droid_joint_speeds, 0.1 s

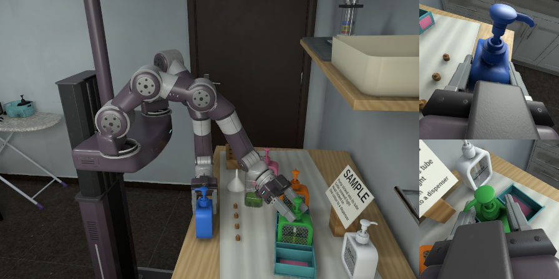R joints -10 46 47 61 63 -45 -26, 630 -234 144, 69 -52 -50, -60 -80 0, 56. L joints -34 42 73 62 -46 -68 1, 331 -178 89, 16 -93 -34, -99 -17 -1, 58. Torso joints 844. Base. Camera 518 -1069 742, -16 90 -40, 99 17 -3

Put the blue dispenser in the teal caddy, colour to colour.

[-0.05, -0.12, 0.06, 0.10, 0.02, -0.04, 0.04, 0.41, 0.00, 0.00, 0.00, 0.00, 0.00, 0.00, 0.00, 0.48, 0.001, 0.000, 0.000, 0.00]
